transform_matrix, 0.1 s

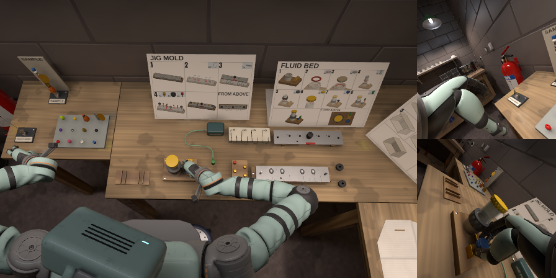R 361 -100 60, 14 13 -98, 73 65 19, 17, tips 12 23 104, 21 52 105, 5 54 106. L 389 474 186, 42 27 -87, -14 -93 -35, 72, tips 13 3 105, 19 -82 106, 5 -82 105. Base. Camera 43 -186 1187, 38 1 -93, 1 -100 0
right matrix: -0.666 0.733 0.140 0.361 0.746 0.653 0.129 -0.100 0.003 0.190 -0.982 0.060; gripper: 0.017; thumb: 0.012 0.023 0.104; index: 0.021 0.052 0.105; middle: 0.005 0.054 0.106
left matrix: 0.898 -0.137 0.418 0.389 -0.265 -0.927 0.265 0.474 0.351 -0.349 -0.869 0.186; gripper: 0.072; thumb: 0.013 0.003 0.105; index: 0.019 -0.082 0.106; middle: 0.005 -0.082 0.105
base: 0.000 0.000 0.000

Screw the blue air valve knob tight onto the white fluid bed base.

right matrix: -0.296 0.934 0.198 0.361 0.955 0.290 0.061 -0.099 -0.001 0.207 -0.978 0.060; gripper: 0.002; thumb: 0.016 0.049 0.094; index: 0.018 0.041 0.101; middle: 0.005 0.039 0.099
left matrix: 0.898 -0.137 0.418 0.388 -0.265 -0.927 0.266 0.474 0.351 -0.350 -0.869 0.186; middle: 0.005 -0.081 0.105
